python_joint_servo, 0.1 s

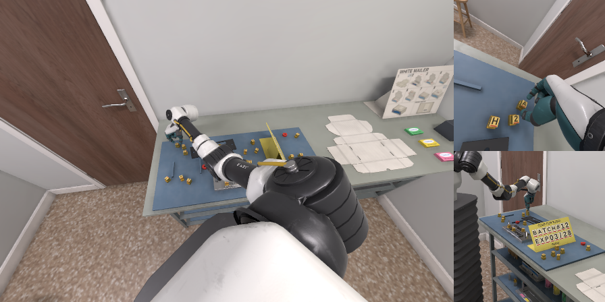R joints 42 10 56 33 -70 -45, 627 -255 909, 0 1 -100, 81 59 0, 14, tips 15 26 125, 15 68 126, 7 43 74, -10 41 66, -21 39 59. Torso joints 453. Base. Head -46 53. Camera 44 -57 1548, 42 -43 -80, -72 -70 0
arm.servo_j([0.726, 0.172, 0.969, 0.573, -1.219, -0.779])
arm.gripper.move(0.014)
arm.move_thumb(0.015, 0.026, 0.125)
arm.move_index(0.015, 0.068, 0.126)
arm.move_middle(0.007, 0.043, 0.074)
arm.move_ring(-0.010, 0.041, 0.066)
arm.move_little(-0.021, 0.039, 0.059)
torso.move(0.453)
base.move(0.000, 0.000, 0.000)
head.move(-0.800, 0.921)

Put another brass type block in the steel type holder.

arm.servo_j([0.734, 0.166, 0.932, 0.573, -1.193, -0.805])
arm.gripper.move(0.012)
arm.move_thumb(0.015, 0.029, 0.125)
arm.move_index(0.015, 0.064, 0.126)
arm.move_little(-0.021, 0.039, 0.060)
